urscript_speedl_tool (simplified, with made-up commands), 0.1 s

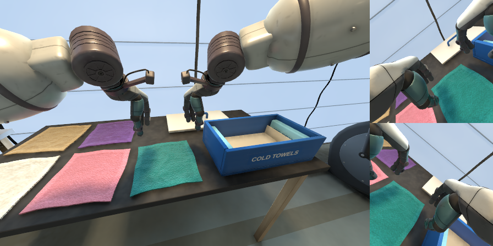R 35 226 427, 1 100 0, -35 0 94, 49, tips 21 24 153, 30 93 154, 6 93 154. L -156 226 392, 0 100 0, 4 0 -100, 49, tips 21 -23 153, 30 -93 155, 6 -93 154. Base. Head -11 29. Camera 407, 0 48 88, 100 0 0

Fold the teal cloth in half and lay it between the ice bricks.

right: speedl(in_tool([0.000, 0.000, 0.000, 0.00, 0.00, 0.00]), a=5)
right: rq_move(149)
right: set_thumb([0.000, 0.000, 0.000])
right: set_index([0.000, 0.000, 0.000])
right: set_middle([0.000, 0.000, 0.000])
left: speedl(in_tool([0.000, 0.000, 0.000, 0.00, 0.00, 0.00]), a=5)
left: rq_move(148)
left: set_thumb([0.000, 0.000, 0.000])
left: set_index([0.000, 0.000, 0.000])
left: set_middle([0.000, 0.000, 0.000])
set_base([-0.029, 0.068, 0.00])
set_head([0.00, 0.00])
